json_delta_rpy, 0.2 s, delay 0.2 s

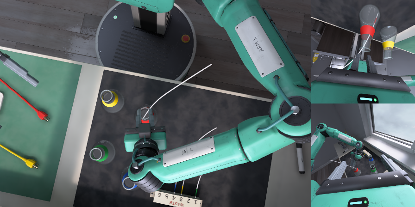R 525 -74 455, 32 86 -40, 92 -38 -10, 110. L 444 171 175, -72 -28 -64, 36 -93 0, 22. Camera 507 229 1073, -11 -4 -99, -30 95 0

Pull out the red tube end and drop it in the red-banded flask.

{"right": {"position": {"x": -0.2, "y": -0.3, "z": 0.1}}, "left": {"position": {"x": 13.8, "y": 4.9, "z": 19.5}, "rotation": {"roll": 2.6, "pitch": -6.8, "yaw": -0.1}, "grip": 0.62}}
